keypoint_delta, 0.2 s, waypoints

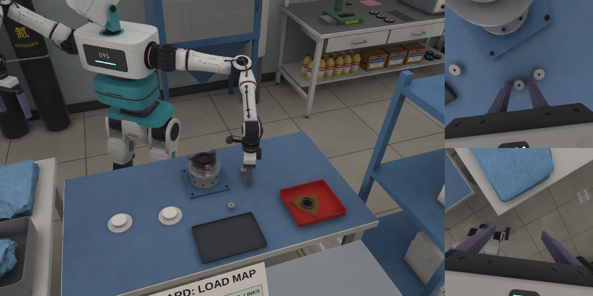R -878 842 1268, 0 100 0, -94 0 35, 128. L 108 1055 1081, 0 100 0, 8 0 100, 44. Base. Camera 1068, 0 63 77, 100 0 0

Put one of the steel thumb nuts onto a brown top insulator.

L500500500497500462503500538 B500500500
